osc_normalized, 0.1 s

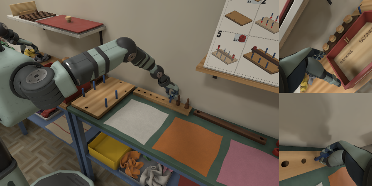R 649 -388 62, 1 0 -100, 70 -71 1, 3, tips 12 32 104, 21 49 106, 5 47 105, -8 34 53. L 361 422 208, 0 0 -100, -100 0 0, 81, tips 13 10 103, 18 -89 104, 3 -89 105, -11 -90 102. Base. Camera -165 -699 694, 69 44 -58, 55 -84 2

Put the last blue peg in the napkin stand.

[0.000, 0.000, 0.000, 0.000, 0.000, 0.000, 1.00, 0.000, 0.000, 0.000, 0.000, 0.000, 0.000, 0.000, 0.000, 0.000, 0.000, 0.000, 0.000, 0.000, 0.000, 0.000, 0.000, 0.000, 0.000, -1.00, 0.000, 0.000, 0.000, 0.000, 0.000, 0.000, 0.000, 0.000, 0.000, 0.000, 0.000, 0.000, 0.000, 0.000, 0.000]
